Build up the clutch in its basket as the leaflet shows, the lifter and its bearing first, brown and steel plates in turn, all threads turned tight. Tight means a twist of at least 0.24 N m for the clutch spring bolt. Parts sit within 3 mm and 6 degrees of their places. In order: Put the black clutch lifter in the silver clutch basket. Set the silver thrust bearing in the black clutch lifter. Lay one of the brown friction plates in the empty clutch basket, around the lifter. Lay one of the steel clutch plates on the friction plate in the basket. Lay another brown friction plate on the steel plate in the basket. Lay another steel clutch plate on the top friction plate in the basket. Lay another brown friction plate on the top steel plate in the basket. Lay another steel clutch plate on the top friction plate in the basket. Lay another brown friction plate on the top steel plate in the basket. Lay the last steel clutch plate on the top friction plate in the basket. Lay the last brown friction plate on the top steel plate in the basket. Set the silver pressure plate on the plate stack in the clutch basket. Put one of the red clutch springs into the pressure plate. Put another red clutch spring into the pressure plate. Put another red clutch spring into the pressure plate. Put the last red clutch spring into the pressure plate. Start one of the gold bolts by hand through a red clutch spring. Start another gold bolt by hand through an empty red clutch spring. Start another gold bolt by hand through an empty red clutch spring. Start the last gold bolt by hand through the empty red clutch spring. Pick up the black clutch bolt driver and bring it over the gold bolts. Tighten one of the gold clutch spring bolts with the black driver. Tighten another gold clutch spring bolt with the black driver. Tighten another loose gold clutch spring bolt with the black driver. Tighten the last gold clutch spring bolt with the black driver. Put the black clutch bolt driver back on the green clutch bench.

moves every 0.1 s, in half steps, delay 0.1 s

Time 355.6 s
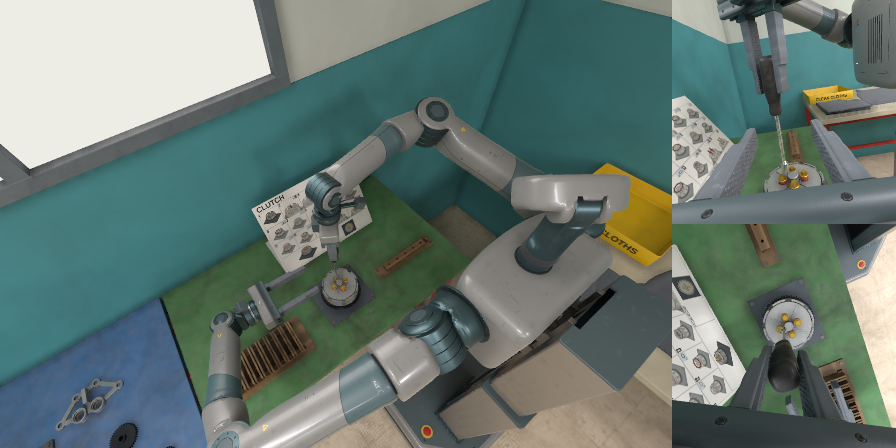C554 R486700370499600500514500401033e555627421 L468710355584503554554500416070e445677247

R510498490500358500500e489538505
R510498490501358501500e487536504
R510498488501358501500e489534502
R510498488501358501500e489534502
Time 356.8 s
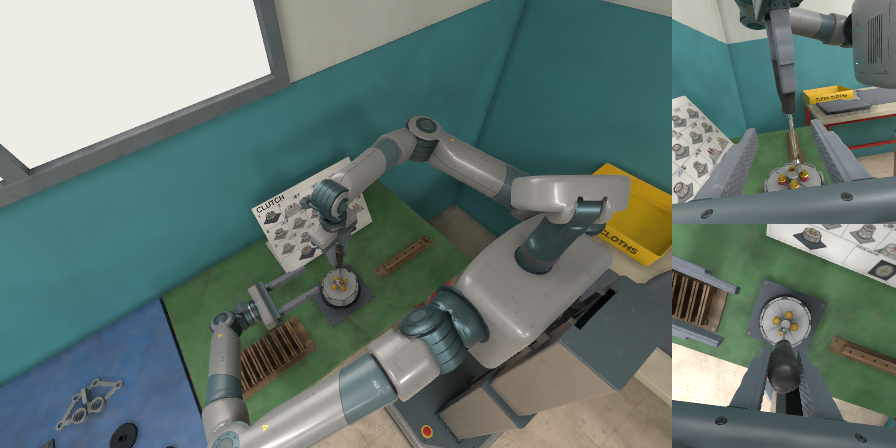C554 R489700365500600500561500579033e551642423 L468710355584503554554500416070e445677247

R509498489500366500500e493518496
R509498492500402500500
R506498495500444500500
hold
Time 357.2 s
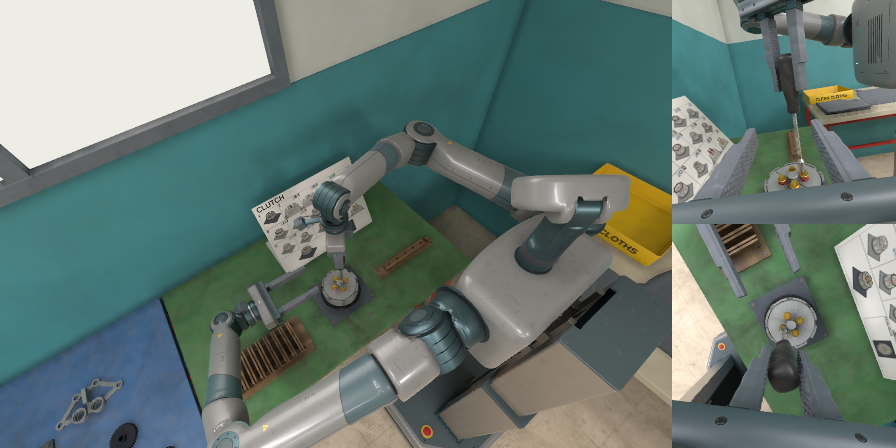C554 R490700364500600500493500600033e550645423 L468710355584503554554500416070e445677247

hold
hold
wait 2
R504500499
R504502499
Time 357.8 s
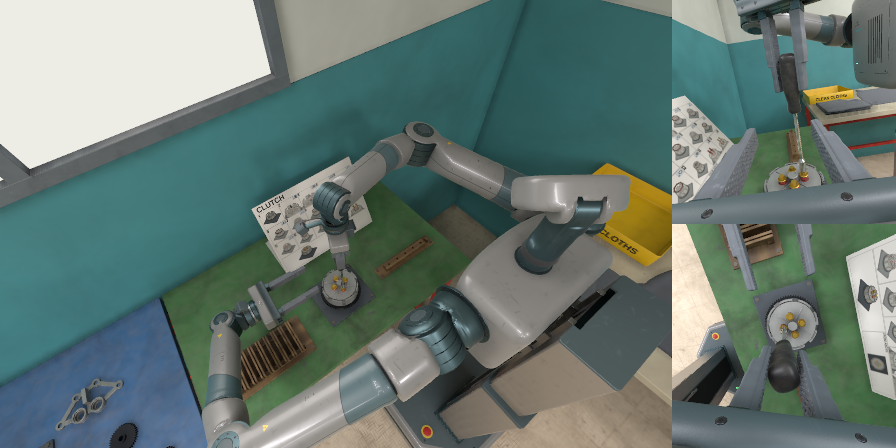C554 R490700364500600500484500599033e550645423 L468710355584503554554500416070e445677247

R503504500
R503504500
R503504500
R504504499
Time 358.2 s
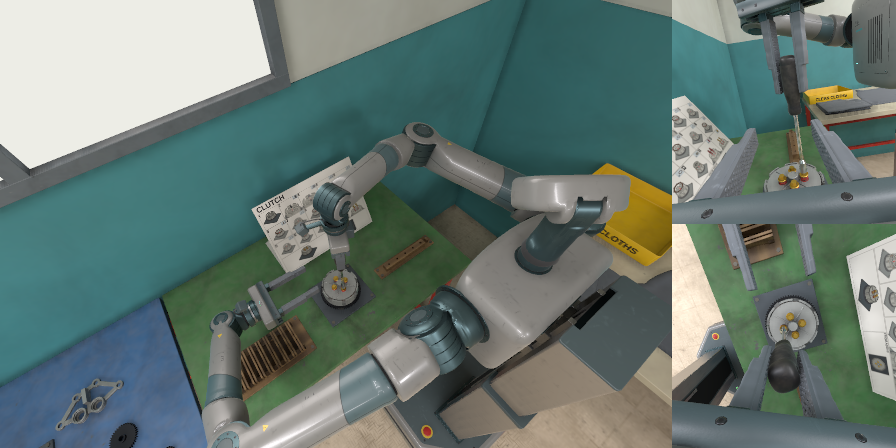C554 R490701364500600500484500599033e550646423 L468710355584503554554500416070e445677247

R504504499
R504504499
R503504500
R503504500
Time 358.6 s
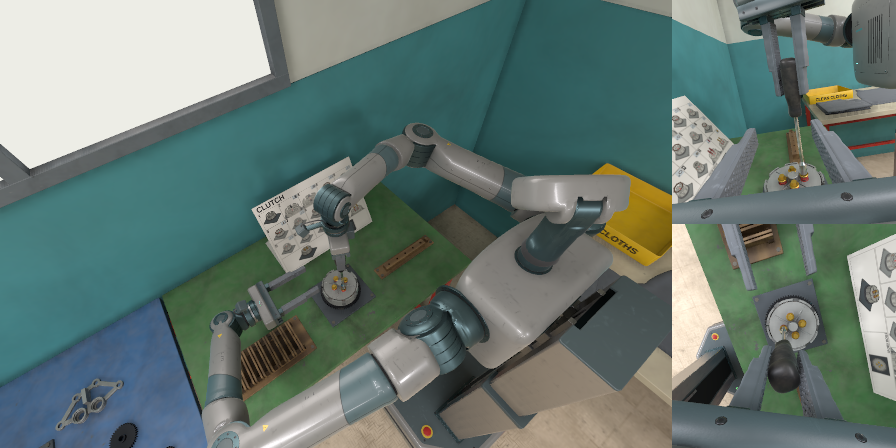C554 R490702363500600500484500599033e550646423 L468710355584503554554500416070e445677247

hold
hold
R504500499500546500500e506462495
R504500499500592500500
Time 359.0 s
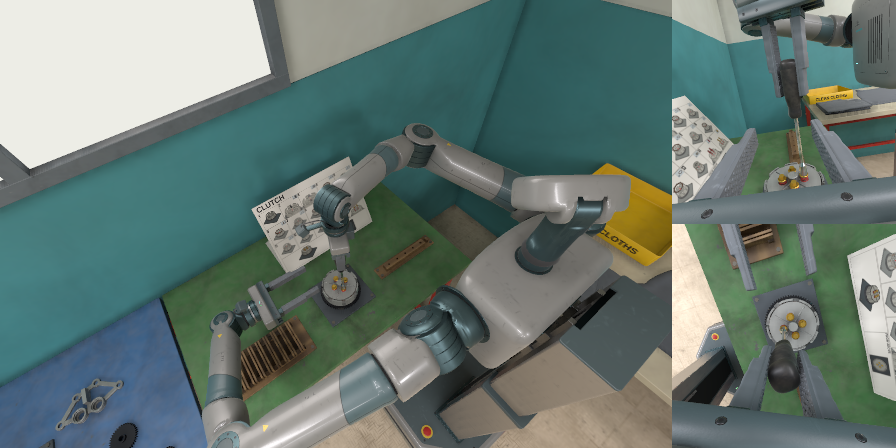C554 R490703364500600500484500599033e550647423 L468710355584503554554500416070e445677247

R506500500500632500500e510446493
R506502500500646500500
R506502500500652500500
R504502499500652500500e505468490
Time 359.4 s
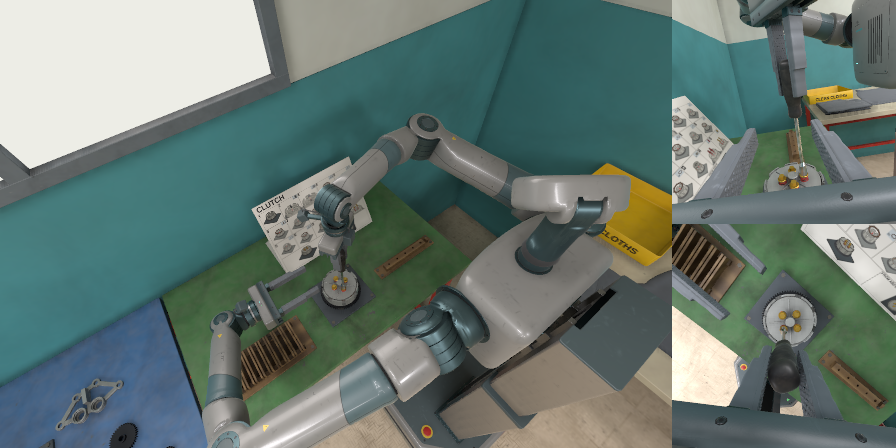C554 R491703364500600500549500587033e552639423 L468710355584503554554500416070e445677247

R506502497500650500500
R506502497500646500500
R506502497500646500500
R504502499500650500500
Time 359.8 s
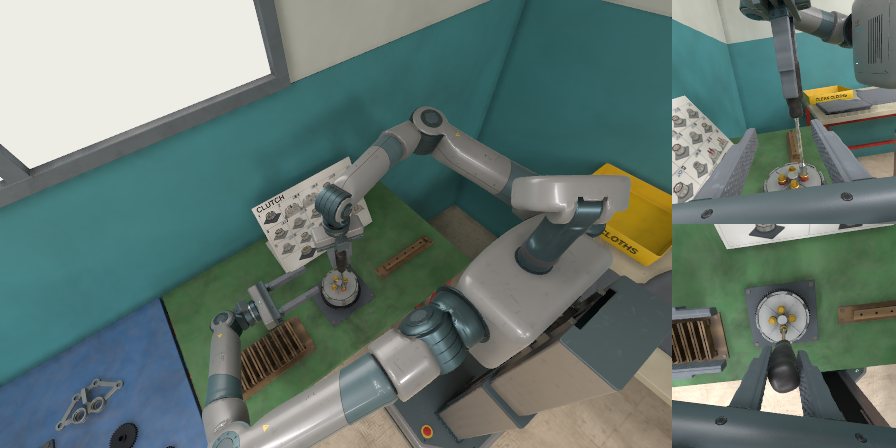C554 R491703363499600500597501524033e553634422 L468710355584503554554500416070e445677247

R504502499499656499500
R503502497499660499500
R503502497499660499500e503464480
R503502497499660499500
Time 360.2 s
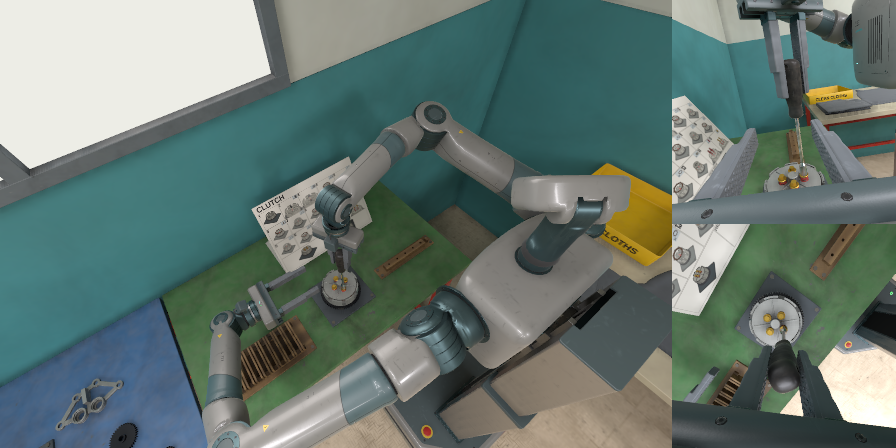C554 R491703363499600500582500443033e554629421 L468710355584503554554500416070e445677247

R503502497500660500500e505454473
R503502497500662500500
R503502497500662500500e505450465
R503502497499662499500
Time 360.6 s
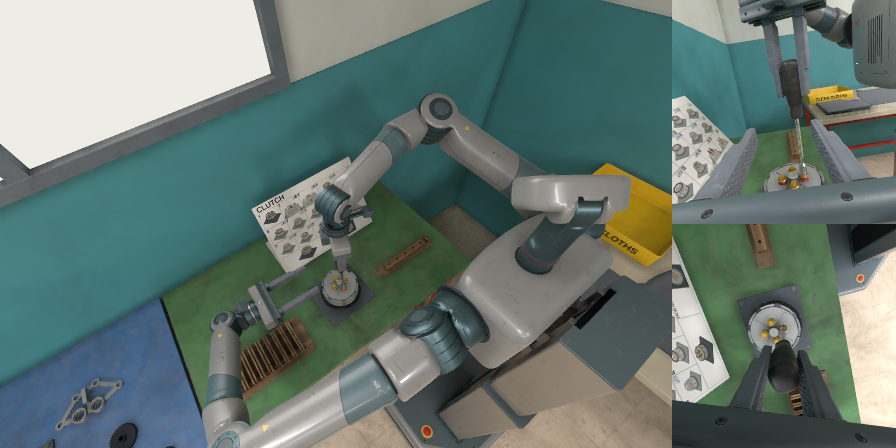C554 R491703363499600500508500400033e556622417 L468710355584503554554500416070e445677247

R501502499499660499500e506448456
R501502499499660499500
R501502499500656500500e506448448
R501502499500650500500
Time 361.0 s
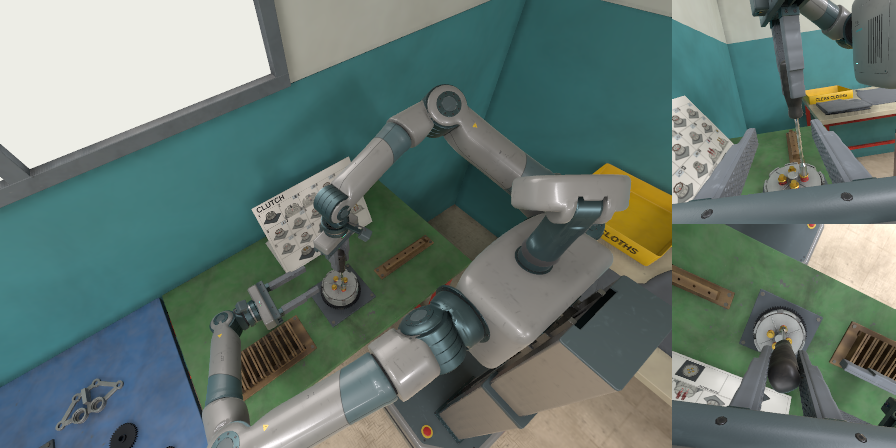C554 R490703363500600500428500430033e557613412 L468710355584503554554500416070e445677247

R501502499500642500500e503468462
R501502499500638500500e498486477
R503502500500634500500e495502494
R503502500500608500500
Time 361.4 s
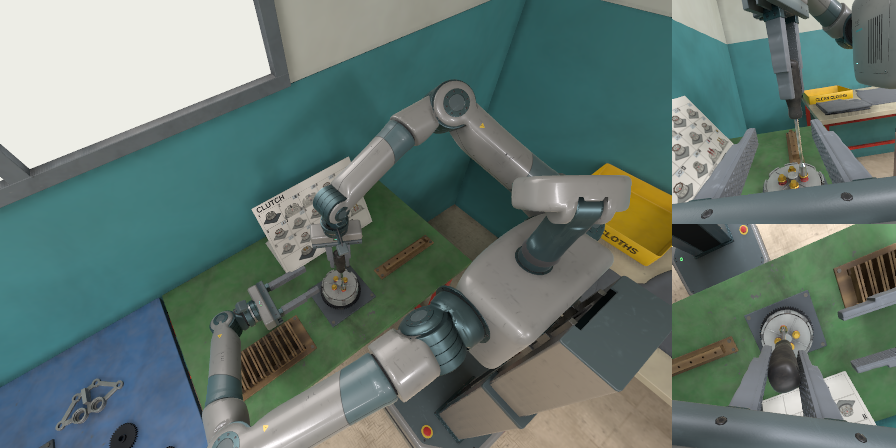C554 R490703363500600500400500502033e559606406 L468710355584503554554500416070e445677247

R503502500500568500511
Re496508501
hold
R504498499500472500500
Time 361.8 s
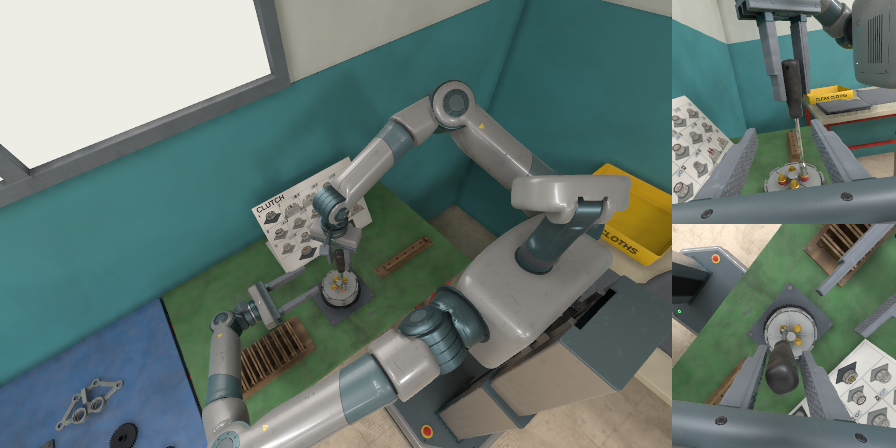C554 R490704363500600500408500539044e558606405 L468710355584503554554500416070e445677247

R504498499500422500500
R504498499500376500500e485552539
R503498500500350500500
R504498502500342500500e485558539
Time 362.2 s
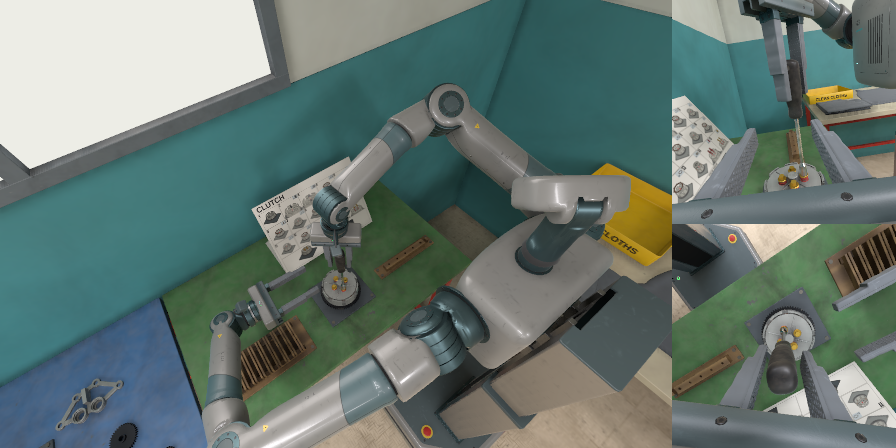C554 R490703363500600500400500499044e558611409 L468710355584503554554500416070e445677247

R504498502500340500500
R503498500500340500500e486556529
R504498499500340500500
R503498500500338500500e487552521
